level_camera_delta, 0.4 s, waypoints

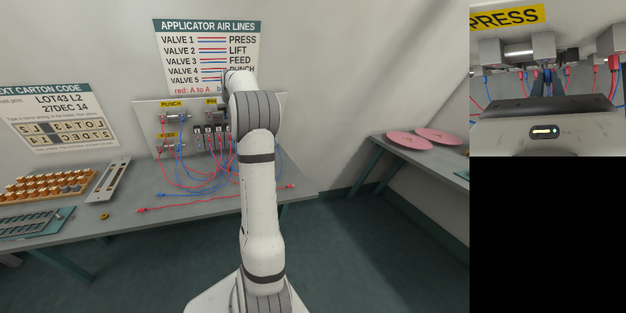R -36 323 777, -9 88 47, 98 0 18, 15. Base. Head -29 37. Camera 601, 0 60 80, 100 0 0

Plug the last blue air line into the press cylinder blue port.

R496500519500500500485 B500500500
